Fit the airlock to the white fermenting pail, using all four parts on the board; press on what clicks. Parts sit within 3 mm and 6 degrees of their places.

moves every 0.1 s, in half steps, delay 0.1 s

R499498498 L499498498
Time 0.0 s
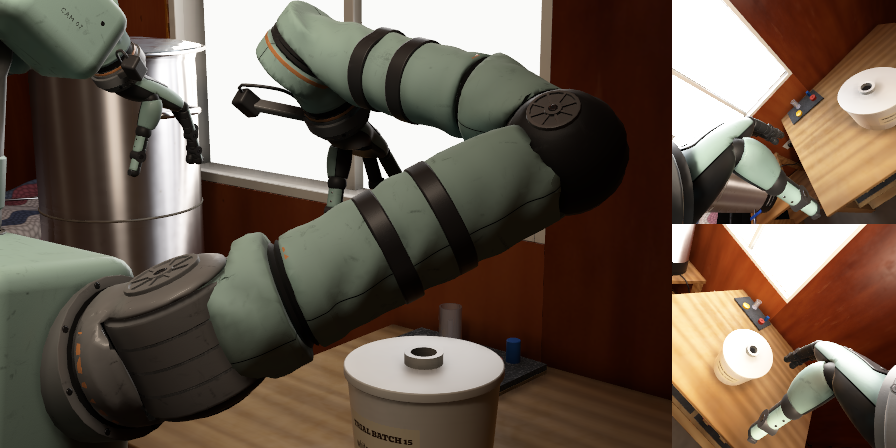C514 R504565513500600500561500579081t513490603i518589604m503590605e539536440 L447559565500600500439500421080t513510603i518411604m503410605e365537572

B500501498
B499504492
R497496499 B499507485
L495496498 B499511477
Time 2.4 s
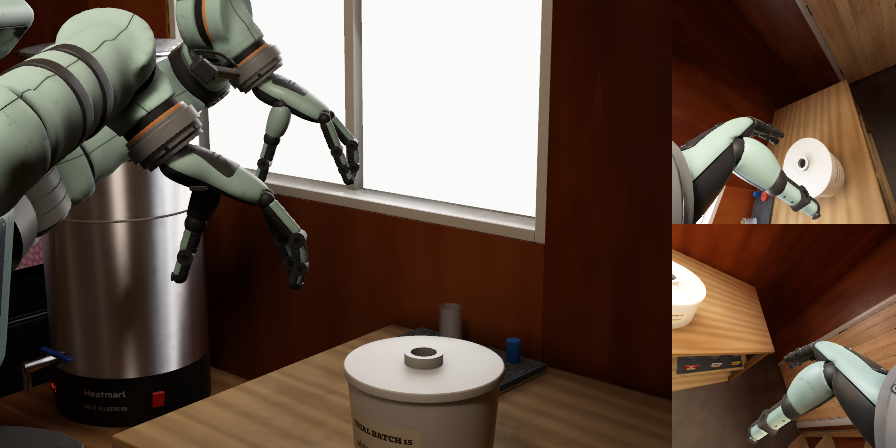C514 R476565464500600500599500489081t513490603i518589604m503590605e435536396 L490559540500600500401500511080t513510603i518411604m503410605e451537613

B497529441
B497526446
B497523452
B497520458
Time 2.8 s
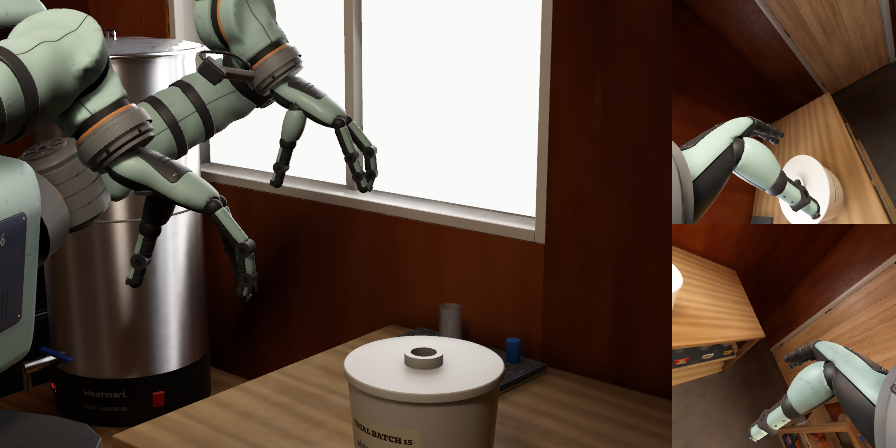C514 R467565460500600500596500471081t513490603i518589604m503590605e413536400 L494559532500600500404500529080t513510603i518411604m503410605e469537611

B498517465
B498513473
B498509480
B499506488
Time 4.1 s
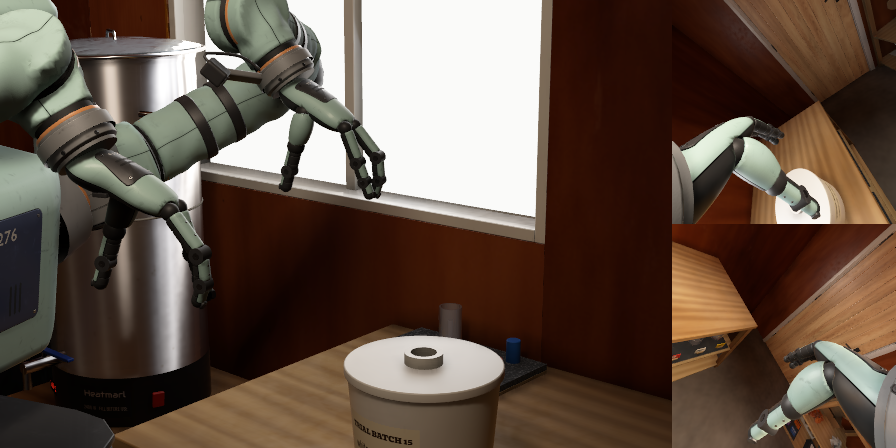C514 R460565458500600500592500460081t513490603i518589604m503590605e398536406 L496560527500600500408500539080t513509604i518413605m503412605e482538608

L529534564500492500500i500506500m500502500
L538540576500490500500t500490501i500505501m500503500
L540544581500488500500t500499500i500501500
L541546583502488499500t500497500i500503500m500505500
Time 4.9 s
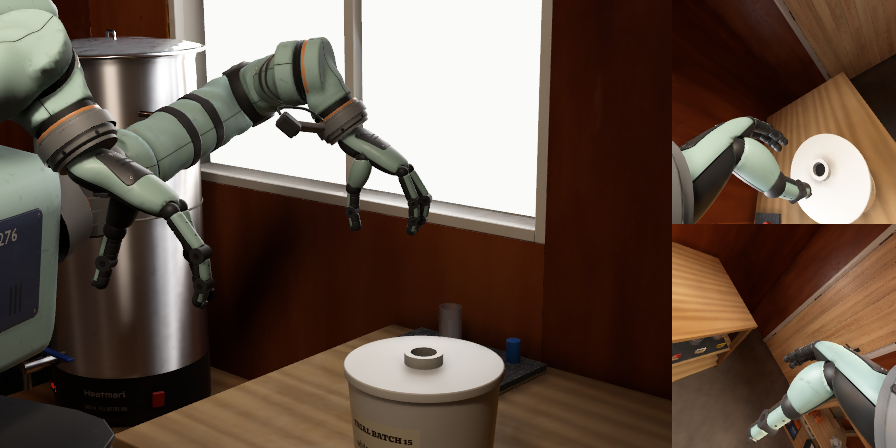C514 R460565458500600500592500460081t513490603i518589604m503590605e398536406 L513579558499600499403499526055t513494605i518426605m504426605e464547634

L541544583501490497500t500505500i500498500
L542544581499490498500
L542544581500488500500
L540546581502488499500
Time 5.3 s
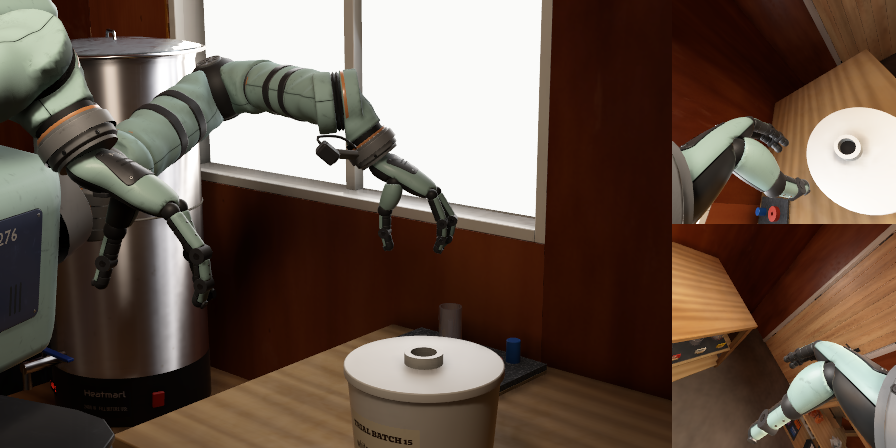C514 R460565458500600500592500460081t513490603i518589604m503590605e398536406 L523589577500600499402500518052t513493605i518428606m504427605e454545640

L540546581501490497500
L542544581499490498500
L542544581500488500500
L542546581500488500500
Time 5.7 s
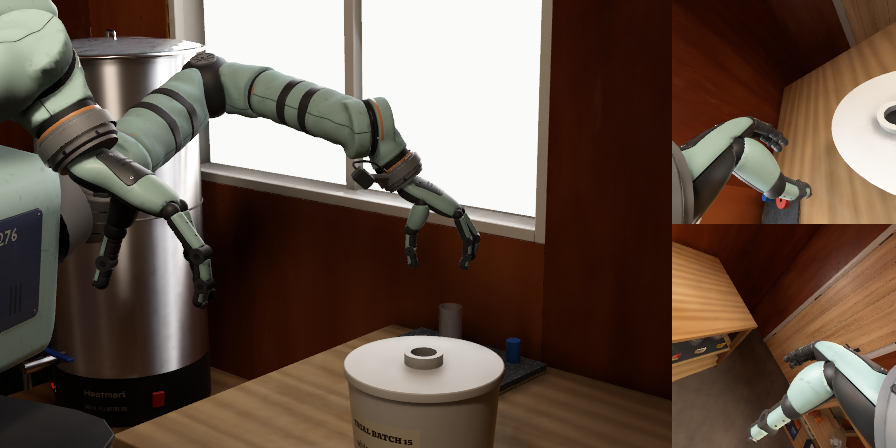C514 R460565458500600500592500460081t513490603i518589604m503590605e398536406 L533600595500600500400500510055t513495605i518427606m504427605e450545642

L541546579501490497500
L539546579501490497500
L539548579500488500500
L540552575500488500500
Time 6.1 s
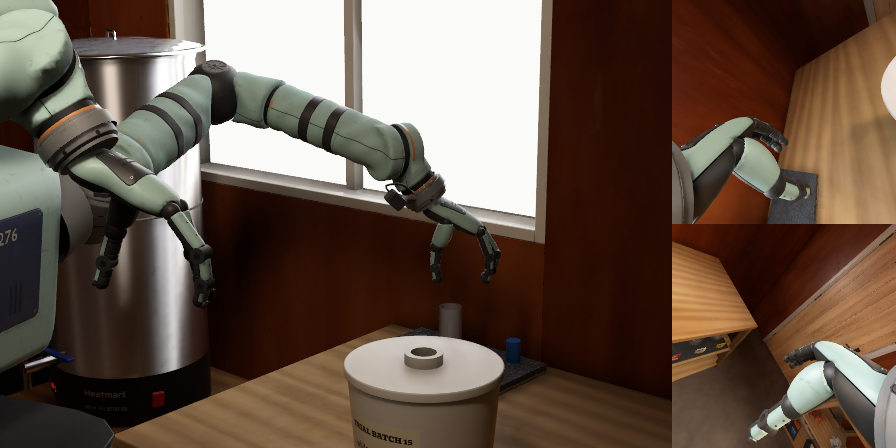C514 R460565458500600500592500460081t513490603i518589604m503590605e398536406 L543611614500600500400500502055t513495605i518427606m504427605e453548641

L538558569501488497500
L534566564501488497500
L529572556500490500500
L523574541500492500500
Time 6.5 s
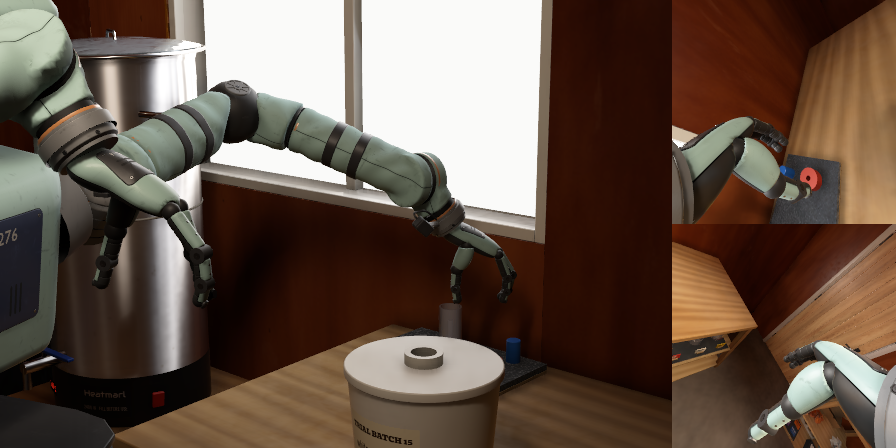C514 R460565458500600500592500460081t513490603i518589604m503590605e398536406 L551623628500600500400500494055t513495605i518427606m504427605e460556640

L516572526501492497500e536544481
L507556512
L503534501
L499516498
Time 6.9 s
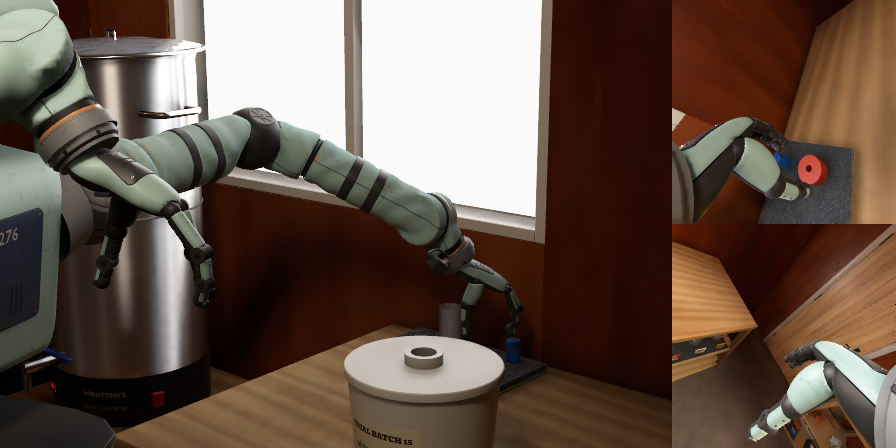C514 R460565458500600500592500460081t513490603i518589604m503590605e398536406 L556641638500600500401500488055t513495605i518427606m504427605e466564637

hold
hold
hold
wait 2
L497494497
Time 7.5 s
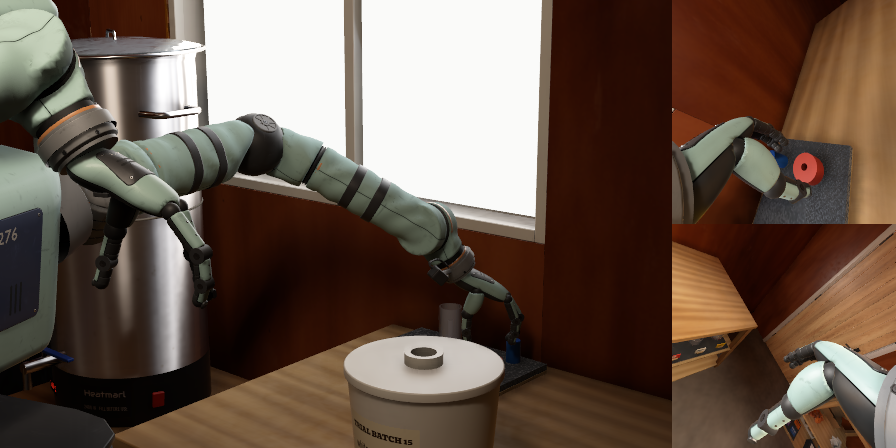C514 R460565458500600500592500460081t513490603i518589604m503590605e398536406 L556643638500600500401500488055t513495605i518427606m504427605e467566636

L497492497
hold
hold
L497514497m500501500
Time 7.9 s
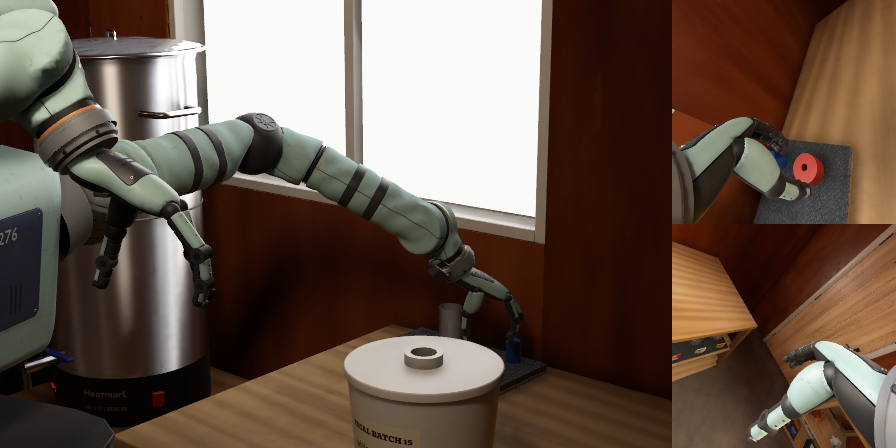C514 R460565458500600500592500460081t513490603i518589604m503590605e398536406 L556643637500600500401500488055t513495605i518427606m504427605e467566636

L497534497
L497538499t500491500i500505500m500503500
L499530498t500499500i500501500m500502500
L497514499t500497500i500502500m500502500
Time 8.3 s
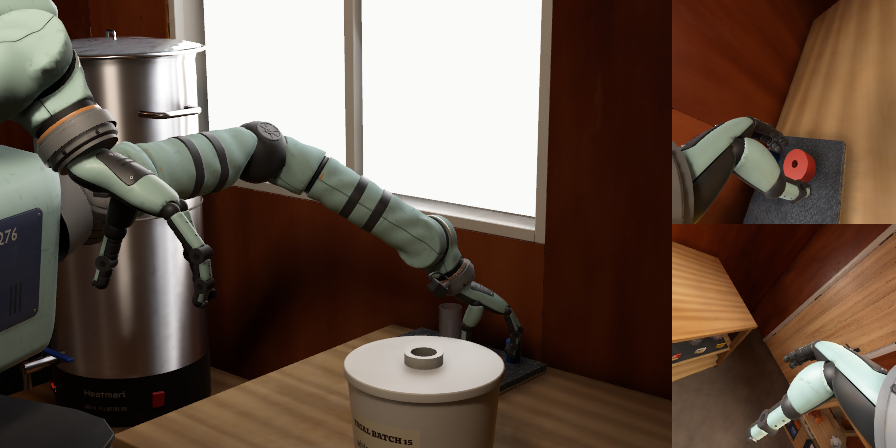C514 R460565458500600500592500460081t513490603i518589604m503590605e398536406 L556649637500600500401500488052t513493605i518428606m504428605e468569636

Lt500501500
hold
L497496499
Lt500499500i500502500m500503500
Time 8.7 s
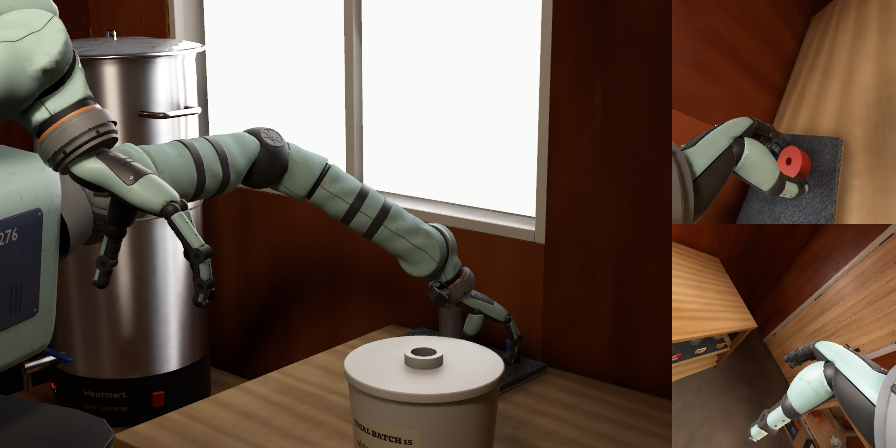C514 R460565458500600500592500460081t513490603i518589604m503590605e398536406 L556652637500600500401500488048t513491605i518430606m504430605e469571635

Lt500497500i500504500m500505500
Li500504500m500505500
Lt500497500i500505500m500505500
Lt500496500i500505500m500505500
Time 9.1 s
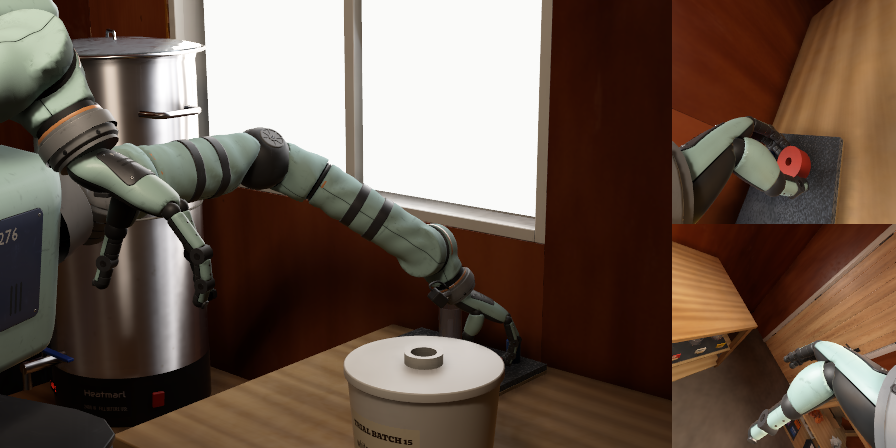C514 R460565458500600500592500460081t513490603i518589604m503590605e398536406 L556652637500600500401500488042t513489605i518434606m504435605e469571635

Li500506500m500505500
Lt500495500i500506500m500505500
Lt500495500i500501500m500501500
Lt500496499i500503499m500501499
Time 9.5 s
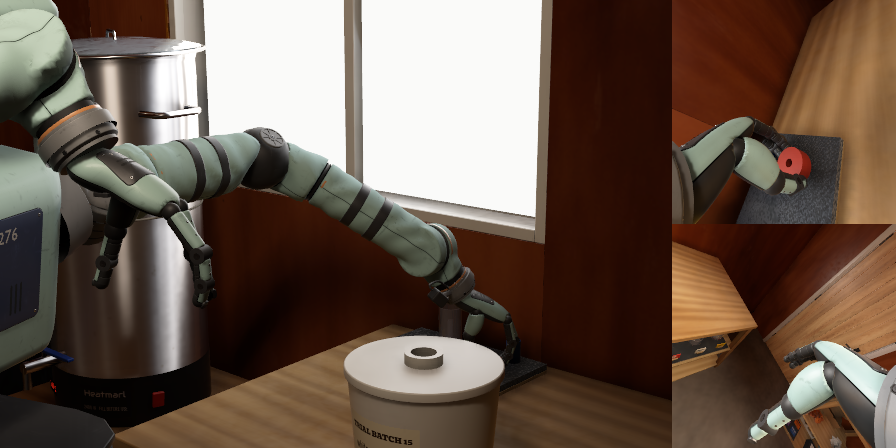C514 R460565458500600500592500460081t513490603i518589604m503590605e398536406 L556652637500600500401500488034t513486605i518439606m504440606e469571635

Lt500490498i500507498m500503499
Lt501485496i500512497m500506498
Lt501484496m500506498
L497494499t501484496i499512497m500507498
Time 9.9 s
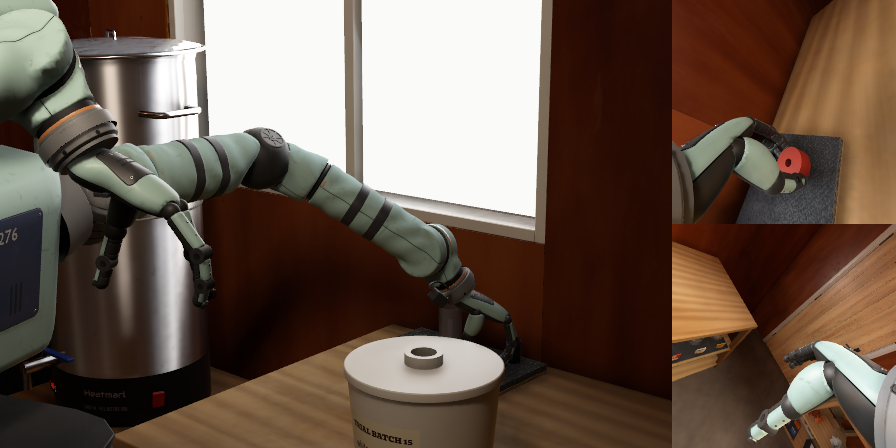C514 R460565458500600500592500460081t513490603i518589604m503590605e398536406 L556652637500600500401500488031t513484604i518440605m503440605e469571635

L497484499
L497472497
L495450493
L492428490
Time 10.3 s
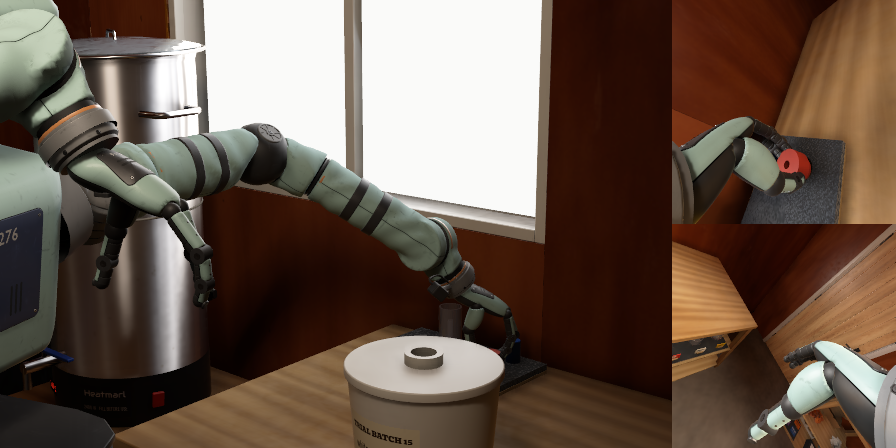C514 R460565458500600500592500460081t513490603i518589604m503590605e398536406 L556648637500600500401500488029t513483604i518442605m503441605e468569636

L488414479
L483408466
L479412452
L474420439
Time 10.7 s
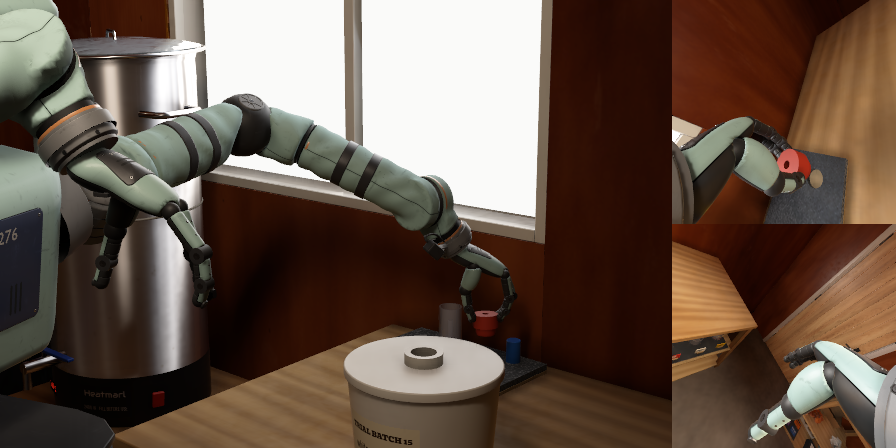C514 R460565458500600500592500460081t513490603i518589604m503590605e398536406 L554632633501600500401501488028t513483604i518442605m503441605e463559638

L469432426
L466444417
L464454411
L460462408
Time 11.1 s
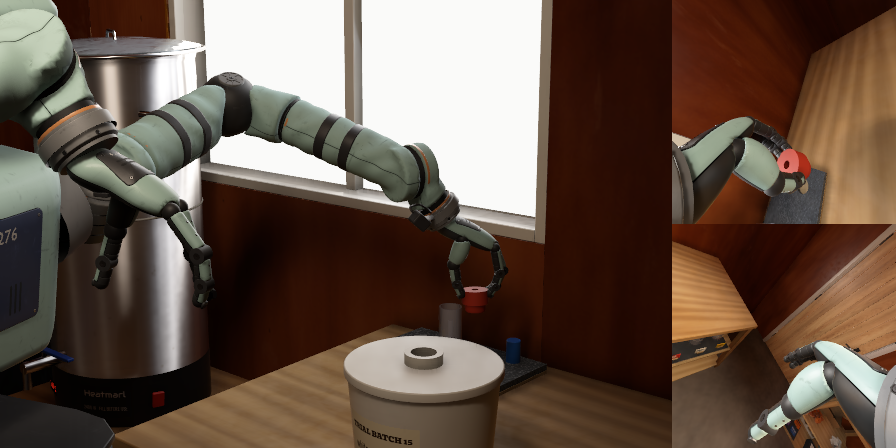C514 R460565458500600500592500460081t513490603i518589604m503590605e398536406 L548618617501600500401501487028t513483604i518442605m503441605e458551640

L460464408
L461464405
L461464405
L461466405
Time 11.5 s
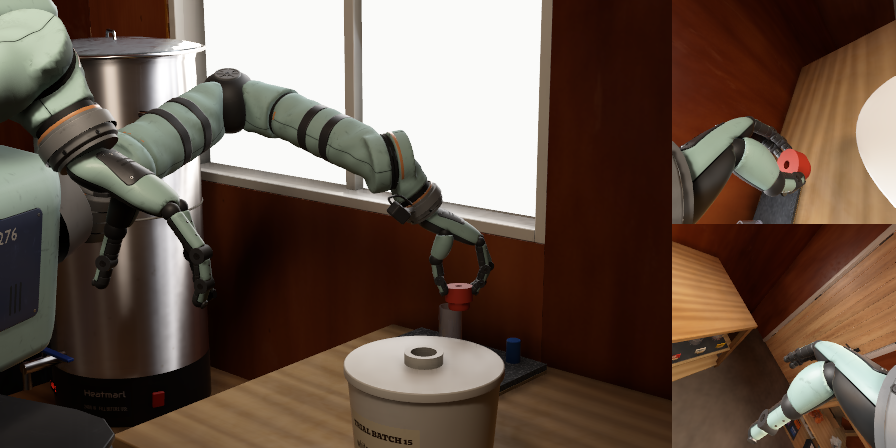C514 R460565458500600500592500460081t513490603i518589604m503590605e398536406 L539609595501600500401501487028t513483604i518442605m503441605e458550639

L461466405
L461466405
L460472408e545508467
L462484412e549504459
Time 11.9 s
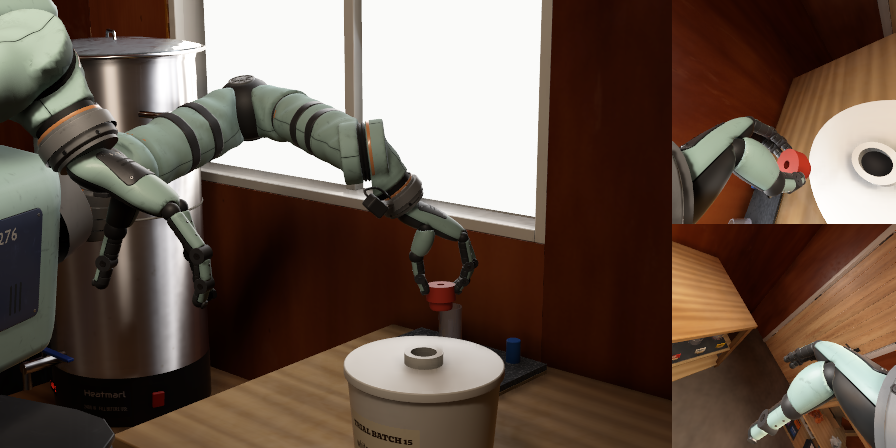C514 R460565458500600500592500460081t513490603i518589604m503590605e398536406 L530602574501600500401501487028t513483604i518442605m503441605e465552635

L468502422e548516461
L474518441e540518464
L483528464e527516475
L492524484e516514486
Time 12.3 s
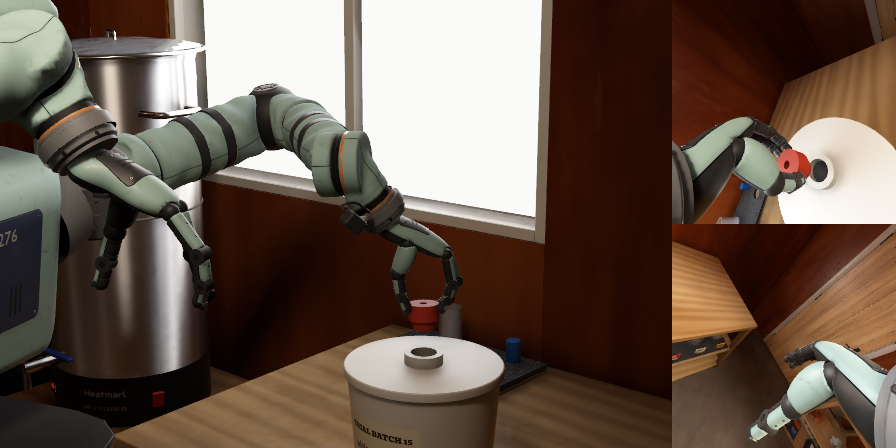C514 R460565458500600500592500460081t513490603i518589604m503590605e398536406 L524605559500600500401500488028t513483604i518442605m503441605e474555627

L494512496
L496502499
hold
Lt500484497i500509498m501507498
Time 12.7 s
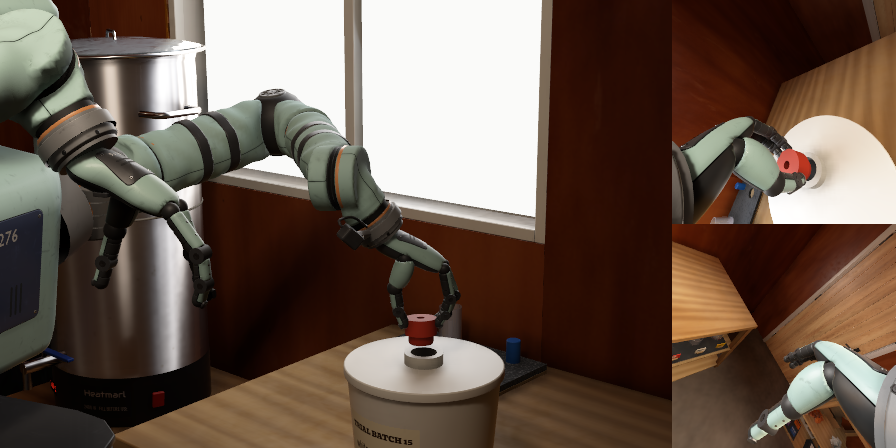C514 R460565458500600500592500460081t513490603i518589604m503590605e398536406 L524608557500600500401500488029t513483604i518442605m503441605e476556626

hold
hold
hold
L497498503
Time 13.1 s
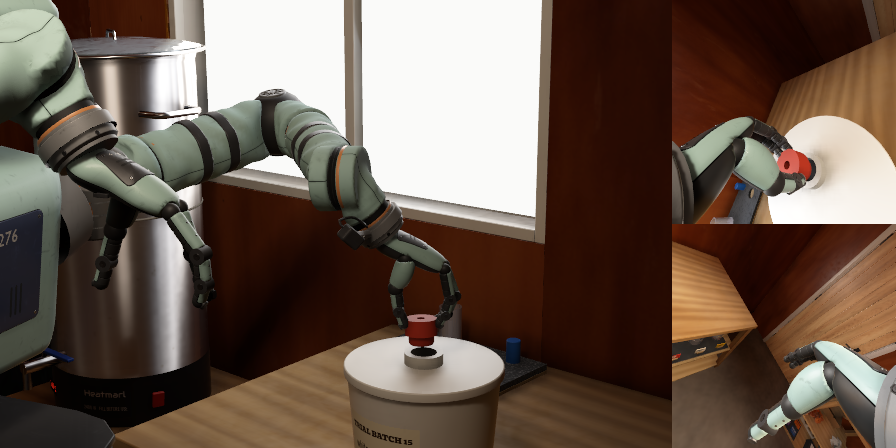C514 R460565458500600500592500460081t513490603i518589604m503590605e398536406 L524608557500600500401500488030t513484604i518442605m504441605e476556626

hold
L498496501
hold
hold
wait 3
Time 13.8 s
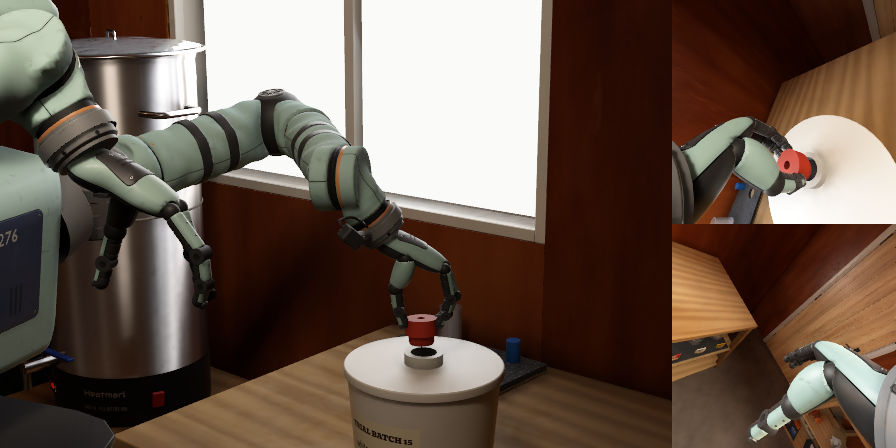C514 R460565458500600500592500460081t513490603i518589604m503590605e398536406 L524608558500600500401500488030t513484604i518442605m504440605e476556626

L500498494510500503500
L502502489518500504500
L501504491513500502500
L499504496
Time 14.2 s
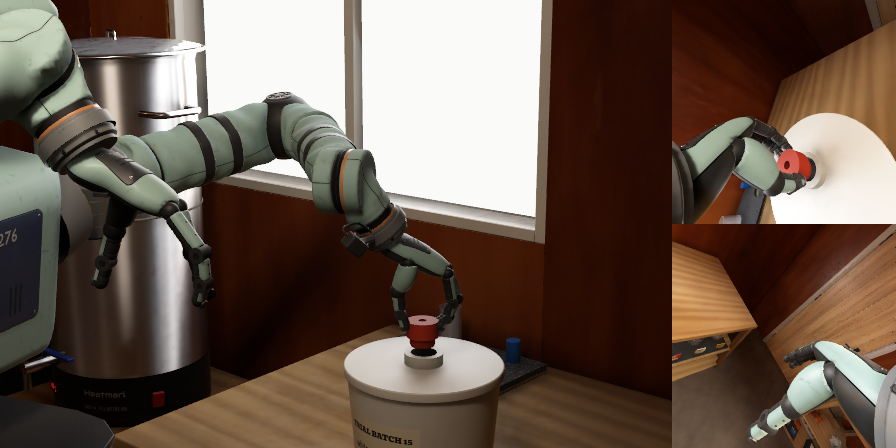C514 R460565458500600500592500460081t513490603i518589604m503590605e398536406 L524609557498600508401499488030t513484604i518442605m504440605e479557623

L498504501502500499500
L496506501
L498506501
L498506501t502483496m500508497
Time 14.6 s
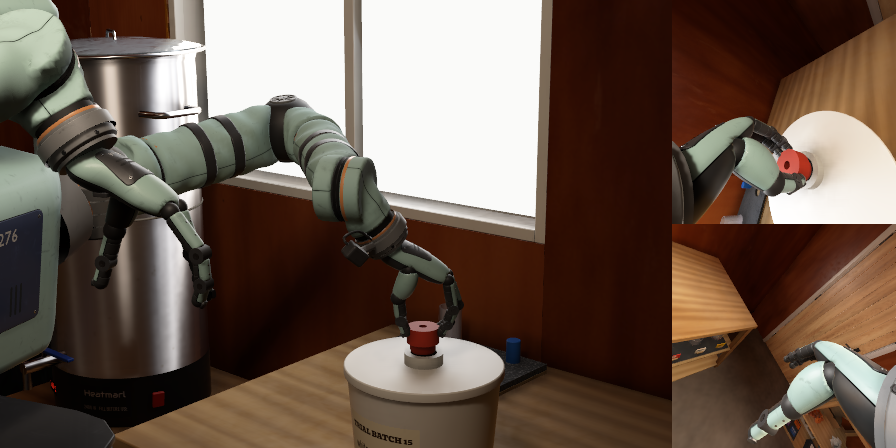C514 R460565458500600500592500460081t513490603i518589604m503590605e398536406 L524610557499600509401500488030t513484604i518442605m504440605e480558621

hold
hold
hold
L497506499t501479495i499511497m501509497
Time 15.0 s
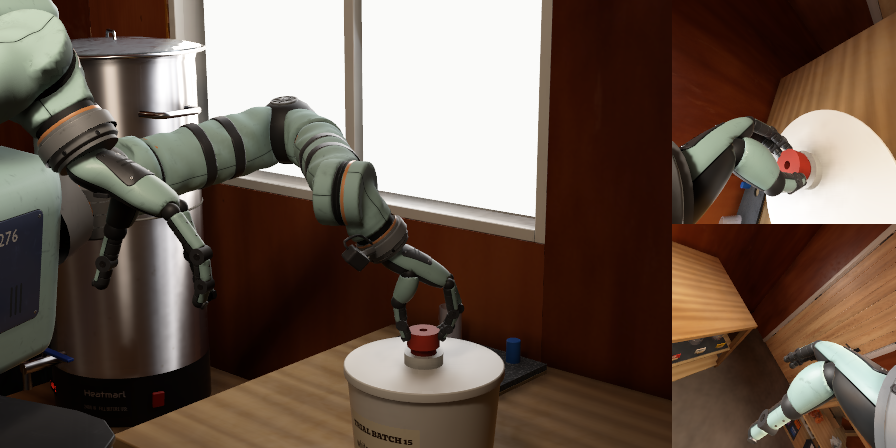C514 R460565458500600500592500460081t513490603i518589604m503590605e398536406 L525611557499600509401500488030t514484604i518442605m503441605e480558621

L497514499t502468489i498518494m501513495
L498514501t503464487i498521493m501514495
L498514501t503465486
L498516501
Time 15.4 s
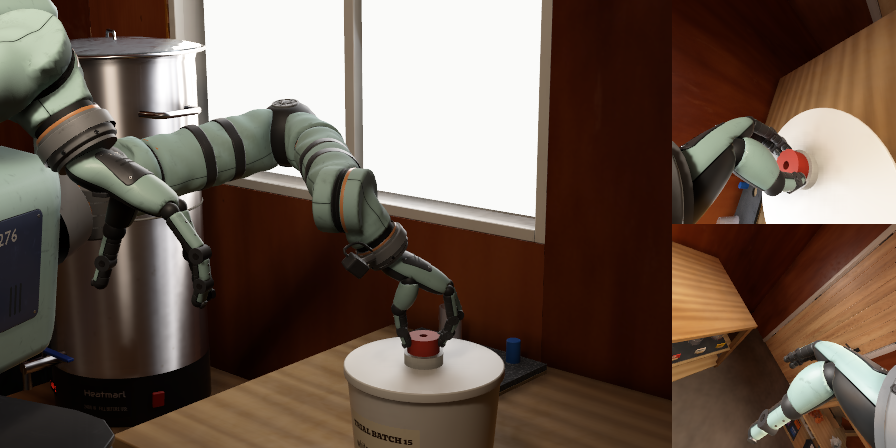C514 R460565458500600500592500460081t513490603i518589604m503590605e398536406 L525613556499600509401500488029t513483604i516443605m503441605e480559621

L499518503
Li501522492m501513496
L497514503
L497506503
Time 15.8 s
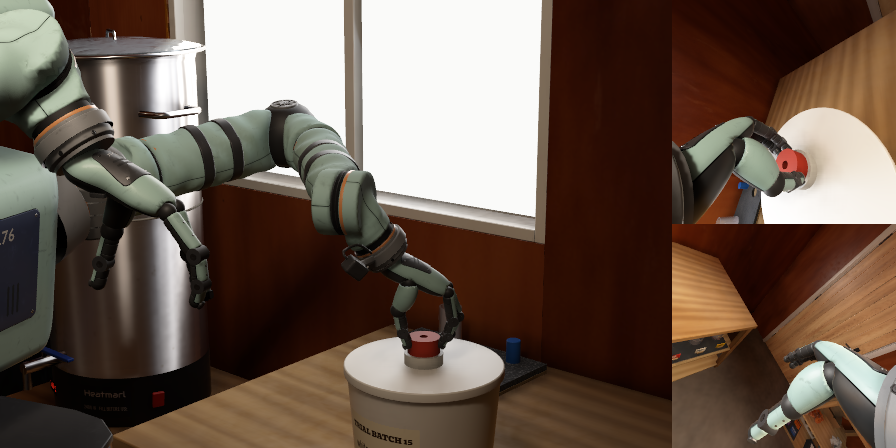C514 R460565458500600500592500460081t513490603i518589604m503590605e398536406 L524614556499600509401500488028t513482604i518443605m503440605e481560621

L498496501
L498490501
L498486501
L498486501
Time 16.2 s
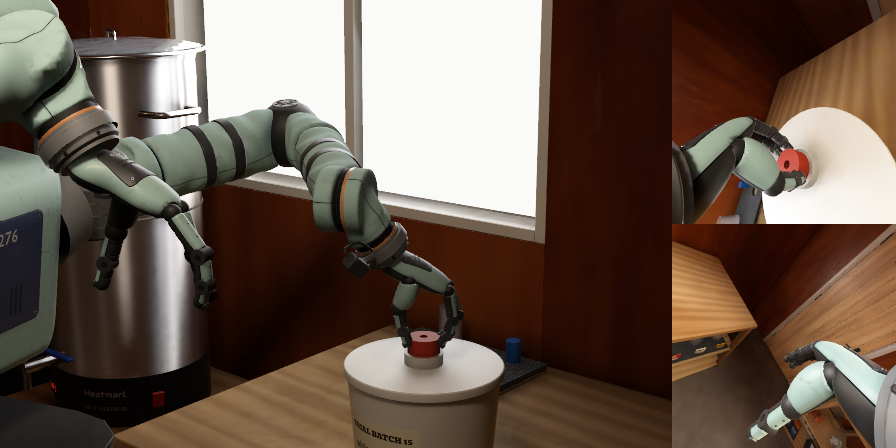C514 R461565458500600500592500460081t513490603i518589604m503590605e398536406 L524613557498600509401499488028t514482604i520443605m503440605e480559621

L497486499
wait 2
L497492499t501473492i498516495m500510497
L497496499t500490498i499506499m500503499
L497496499t500501500i500499500m500499500
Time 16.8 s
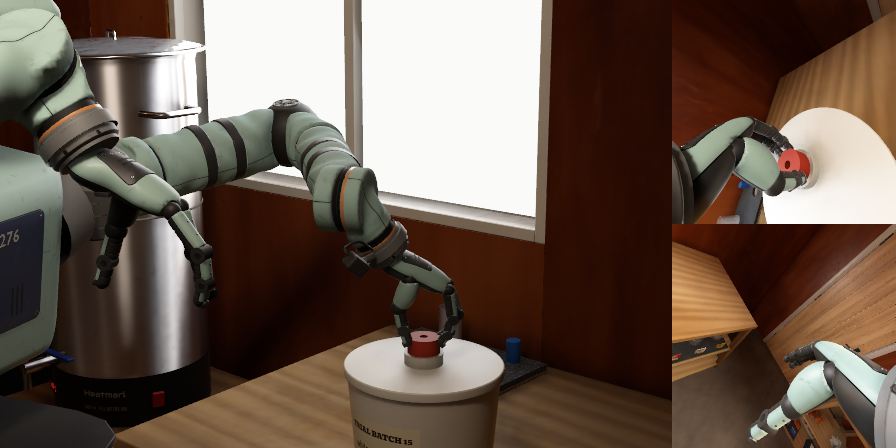C514 R460565458500600500592500460081t513490603i518589604m503590605e398536406 L525613557499600509401500488028t514483604i520443605m503440606e480559621

Li500499500m500499500
Lt500501500i500498500m500498500
Lt500501500i500498500m500498500
Lt500505500i500495500m500495500
Lt499509500i499490500m500490500
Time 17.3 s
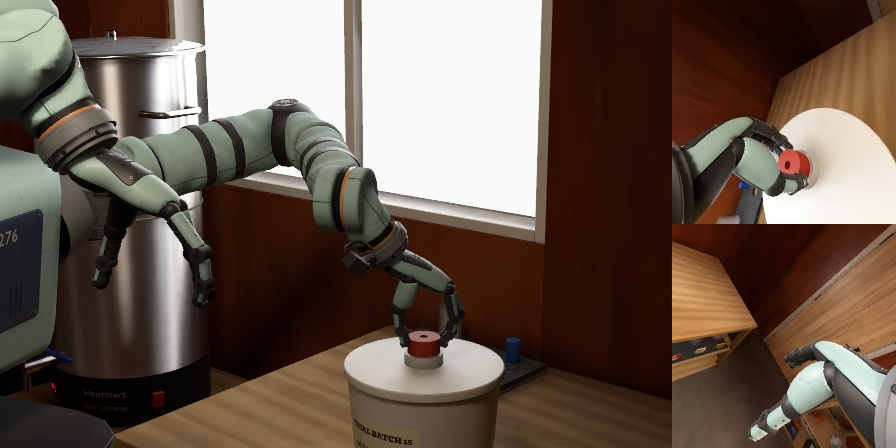C514 R460565458500600500592500460081t513490603i518589604m503590605e398536406 L525613557499600509401500488034t514486605i520440606m503438606e480559621

Lt499509500i499488500m500489500
Li499491500m500494500
Lt499502500i499496500
hold
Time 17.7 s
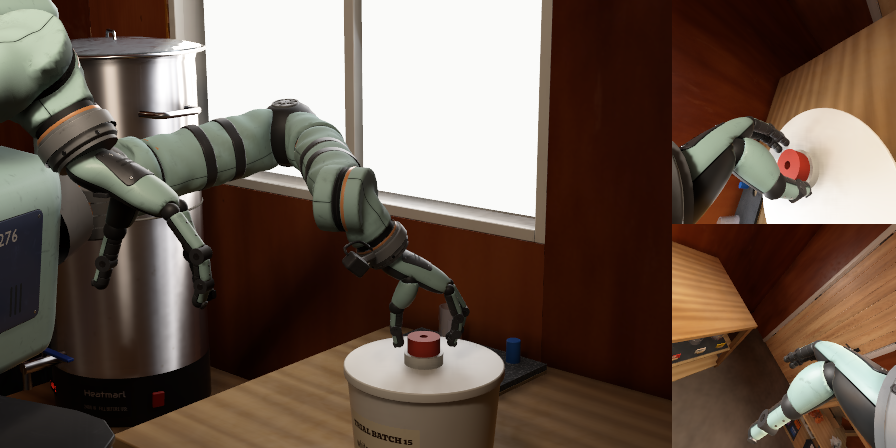C514 R460565458500600500592500460081t513490603i518589604m503590605e398536406 L525613557499600509401500488054t513495605i519428606m503427606e480559621

L496488501
L497472503500498500500
L500454513497496499500
L502442529497496499500t500499500
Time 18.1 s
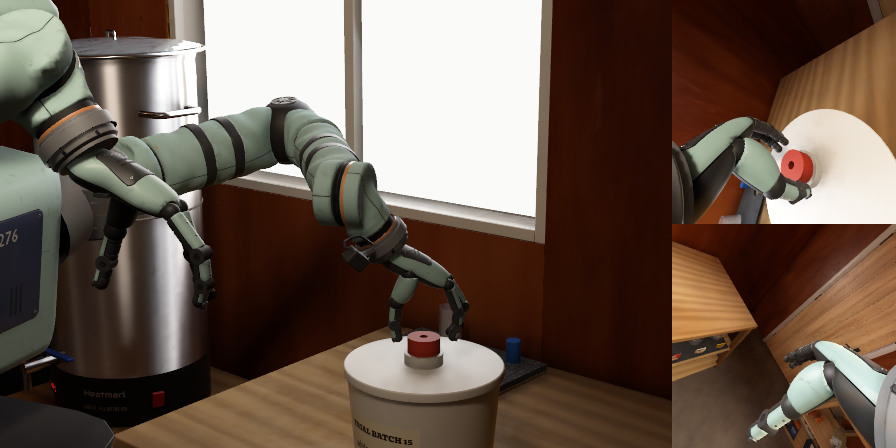C514 R460565458500600500592500460081t513490603i518589604m503590605e398536406 L524611557499600509401500487055t513495605i518427606m503427606e480558622

L506446553498494501500t500497500i500501500m500501499
L511464577498494501500t500499500i500499500
L514486591497494499500i499500500
L514506597499494498500i500501500
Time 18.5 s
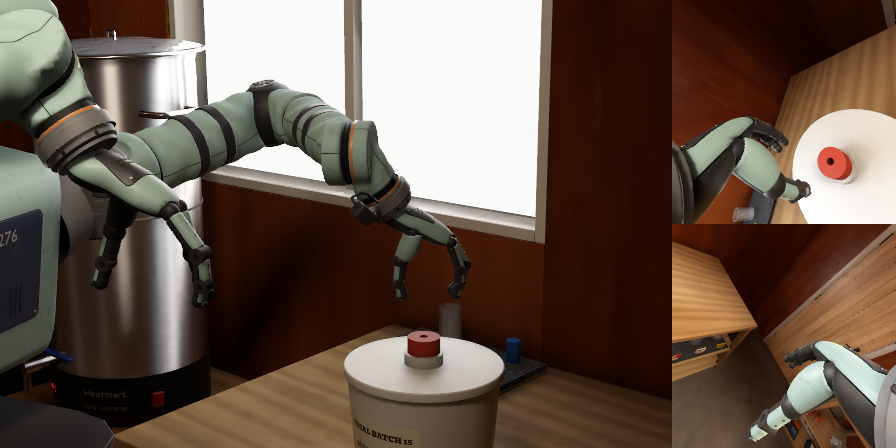C514 R460565458500600500592500460081t513490603i518589604m503590605e398536406 L526601565498600507401500484053t513494605i518427606m503428605e472553629

L515514599499494498500
L515516601497492499500
L515518601
L515518599499494498500
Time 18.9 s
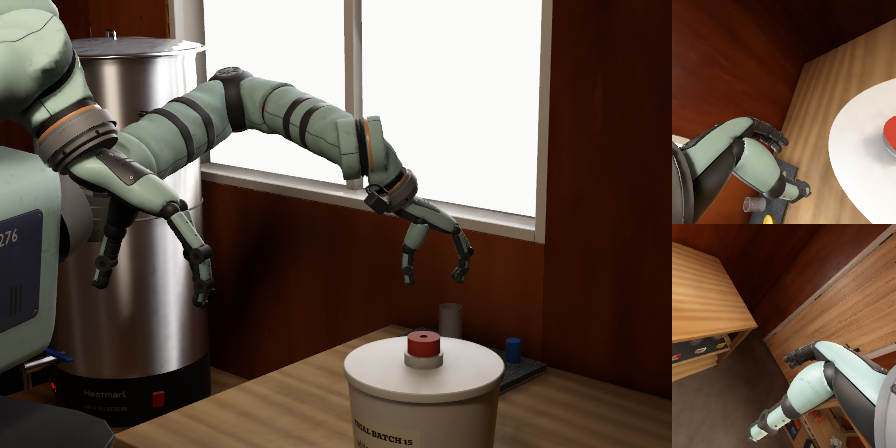C514 R460565458500600500592500460081t513490603i518589604m503590605e398536406 L530604590499600505402500478053t513494605i518428606m503428605e458549639

L515516599499492498500
L513518600497494499500
L513518600497494499500
L515516599499492498500
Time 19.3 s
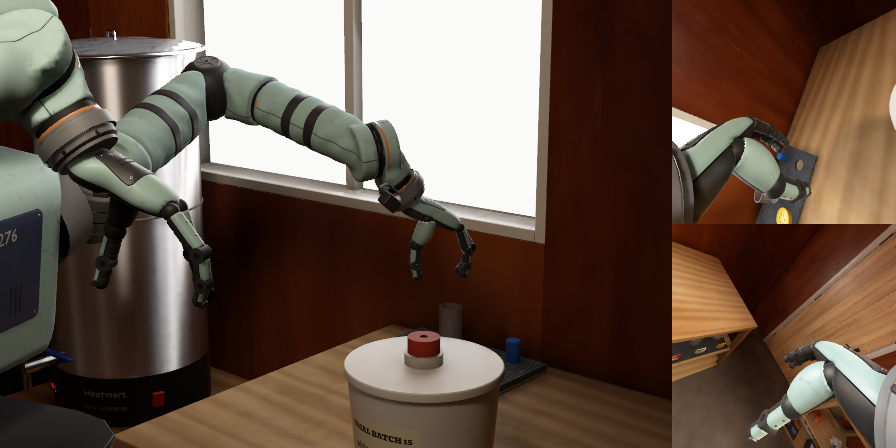C514 R460565458500600500592500460081t513490603i518589604m503590605e398536406 L534609612499600503403500474053t513494605i518428606m503428605e450545642

L515518599499494498500
L515518599497494499500
L515518599497494499500
L514518597499494498500
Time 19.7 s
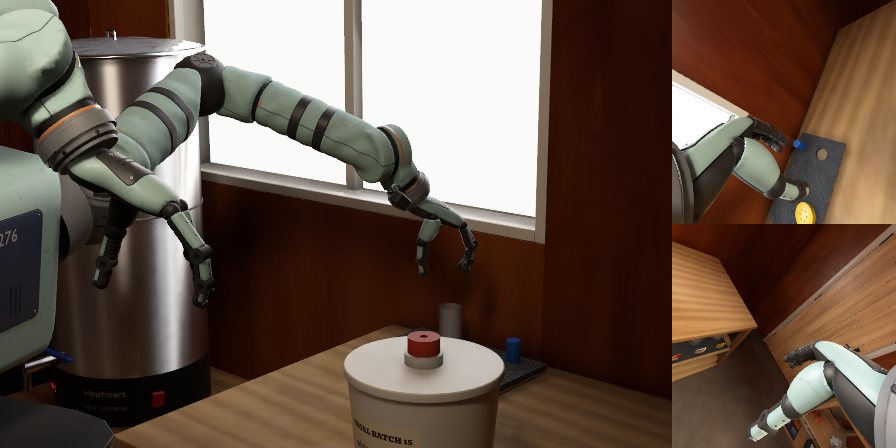C514 R460565458500600500592500460081t513490603i518589604m503590605e398536406 L538613632499600502405500470053t513494605i518428606m503428605e447545643

L513522595499492498500
L512532591500492500500
L510542575500494500500
L508552557499496498500
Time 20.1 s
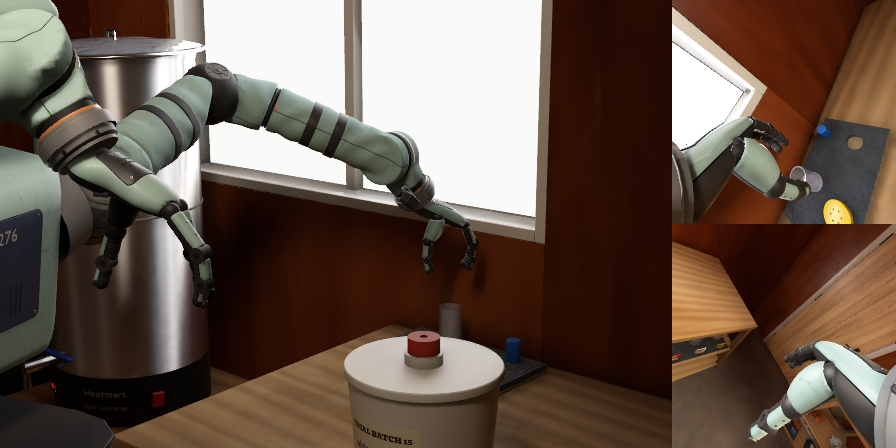C514 R460565458500600500592500460081t513490603i518589604m503590605e398536406 L542619657499600500407499464053t513494605i518428606m503428605e451549642

L504548535
L501536515
L499520504
hold
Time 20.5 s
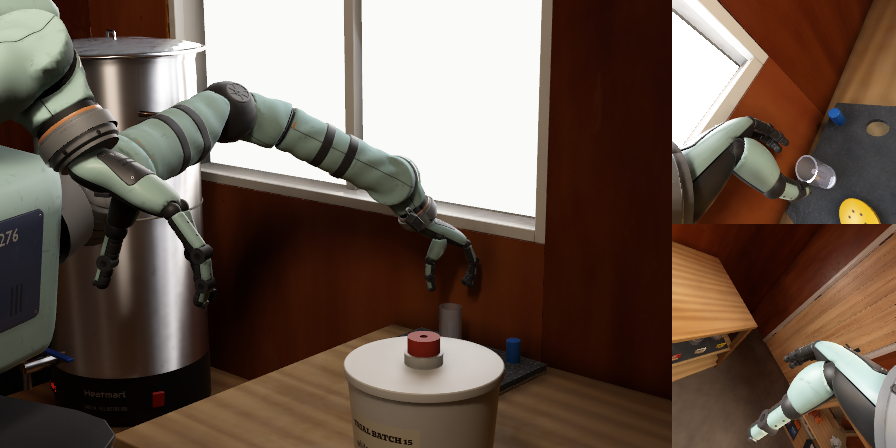C514 R460565458500600500592500460081t513490603i518589604m503590605e398536406 L544630666500600499407500463053t513494605i518428606m503428605e457555642

L497498497
hold
hold
hold
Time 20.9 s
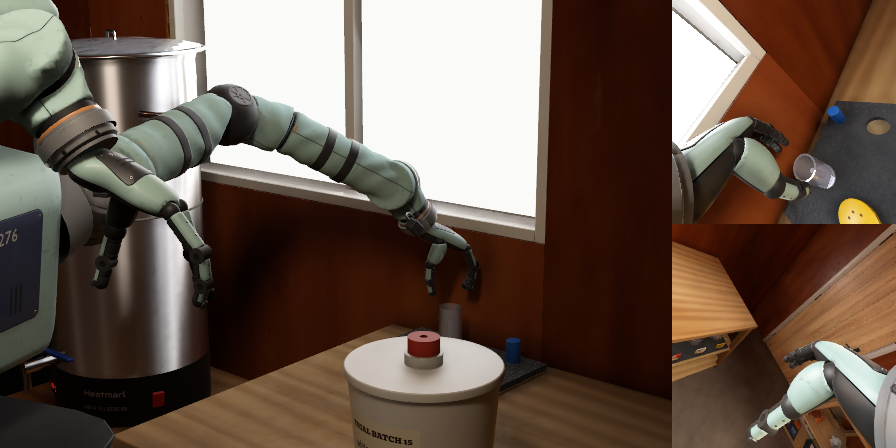C514 R460565458500600500592500460081t513490603i518589604m503590605e398536406 L544631666500600500407500463053t513494605i518428606m503428605e457555641

hold
L499496496
hold
hold
L497520499t500499500m500501500
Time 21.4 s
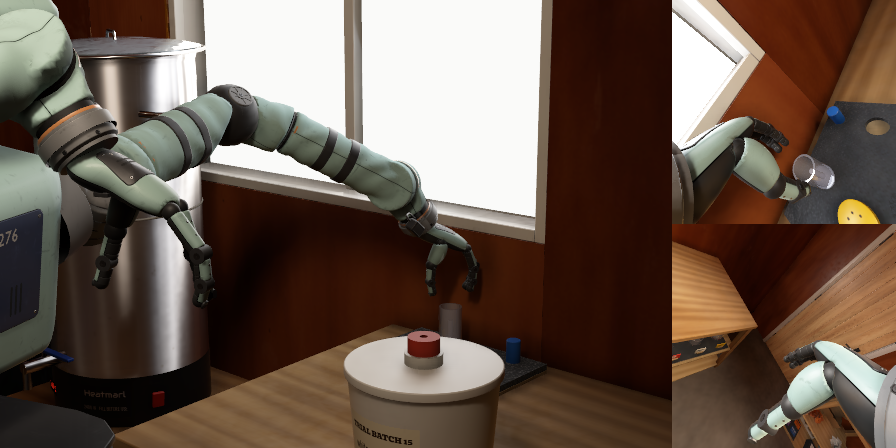C514 R460565458500600500592500460081t513490603i518589604m503590605e398536406 L544631666500600500407500463053t513494605i518428606m503428605e457556641

L497542499t500497500i500501500
L497546499t501485499i499509500m500505500
L497538499t500499500i499500500m500501500e518518491
L497520499t500487498i500509499m500506499
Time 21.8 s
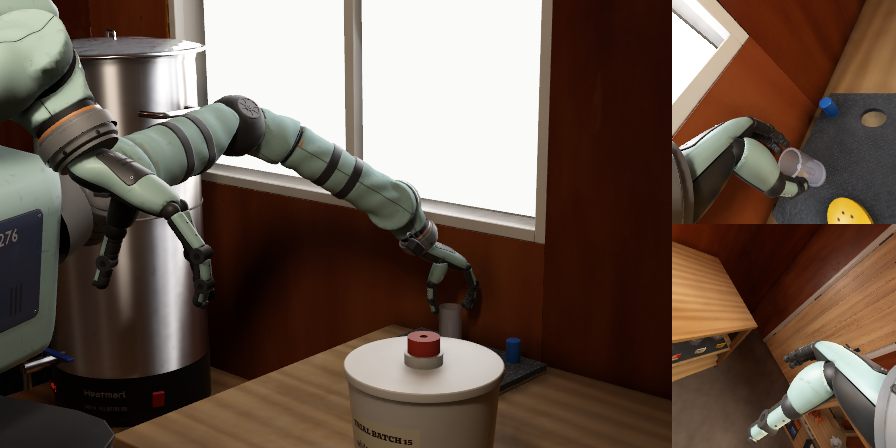C514 R460565458500600500592500460081t513490603i518589604m503590605e398536406 L544640666500600500407500463041t513486604i518433606m503431605e460559641

Lt499505500i500498499m500499500
Lm500499500
Li500496500
hold
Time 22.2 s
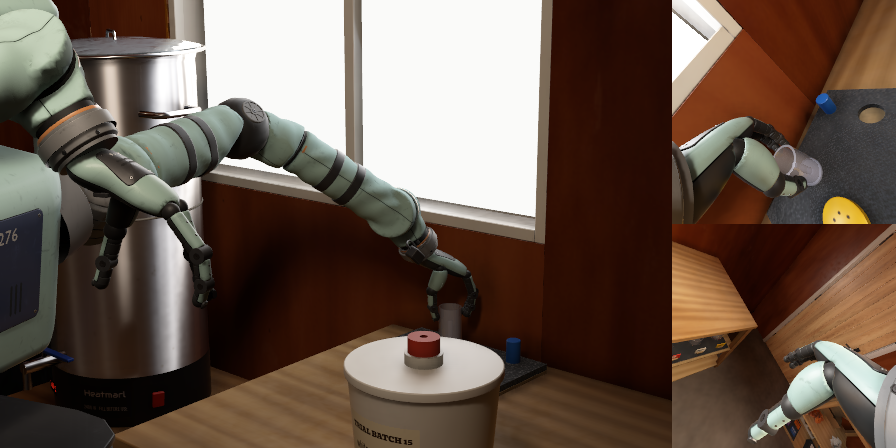C514 R460565458500600500592500460081t513490603i518589604m503590605e398536406 L544642665500600500407500463044t512488604i517432605m503431605e461560640

hold
hold
hold
hold
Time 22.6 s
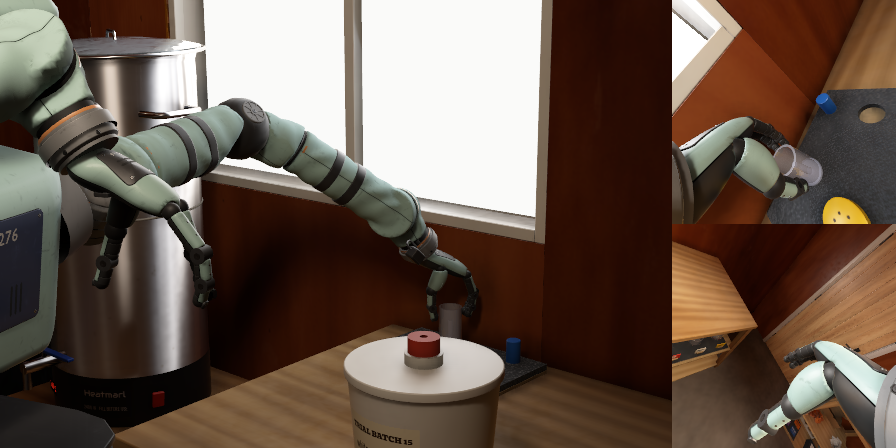C514 R460565458500600500592500460081t513490603i518589604m503590605e398536406 L544642665500600500407500463046t512490604i518431605m503431605e461560640

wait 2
Lt500498500i500501500m500501500
Lt500494500i500505500m500504500
hold
Lt500495500i500505500m500504500
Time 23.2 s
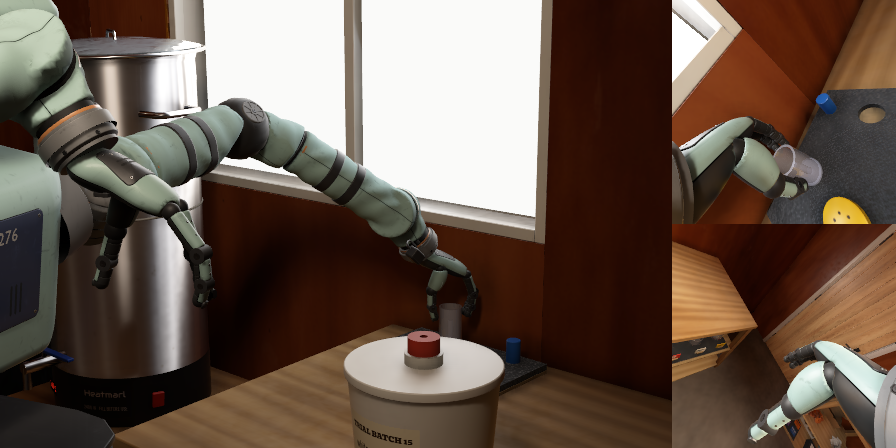C514 R460565458500600500592500460081t513490603i518589604m503590605e398536406 L544642665500600500407500463043t512488604i518433605m503432605e461560640

Lt500496500i500505500m500504500
Lt500496500i500505500m500504500
Lt500501500i500499500m500504500
Lm500502500
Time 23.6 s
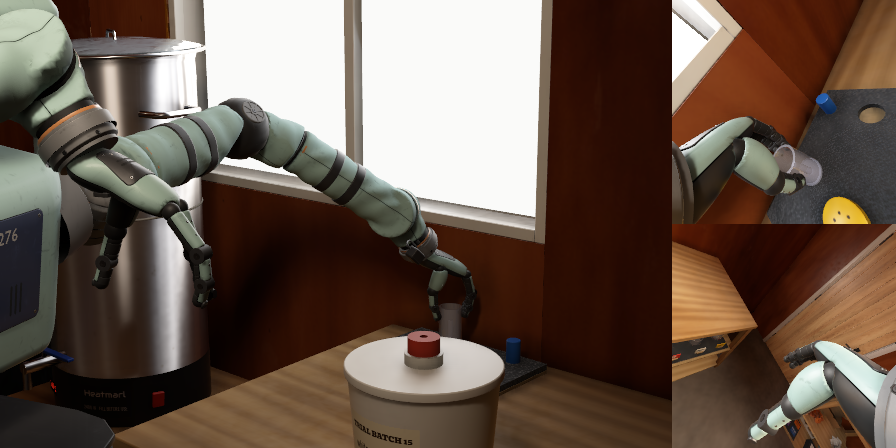C514 R460565458500600500592500460081t513490603i518589604m503590605e398536406 L544642665500600500407500463034t512484605i518438605m503437605e461560640

Lt501493499i500504499m500501500
Lt501485497i500510498m500502499
Lt501485497m500503499
L497488499t501486497i500509499m500504499
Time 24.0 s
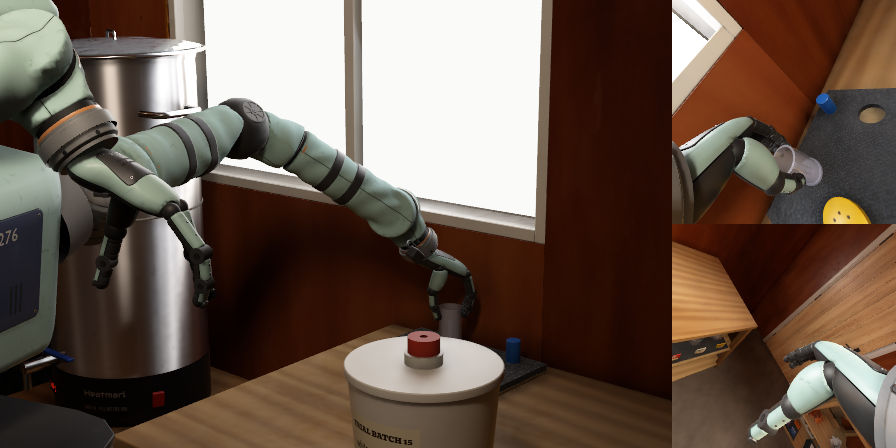C514 R460565458500600500592500460081t513490603i518589604m503590605e398536406 L544642665500600500407500463032t513483604i518438605m503438605e461560640

L497476497m500505499
L495460485t501486497i499510498
L492442471
L488436449t501485497
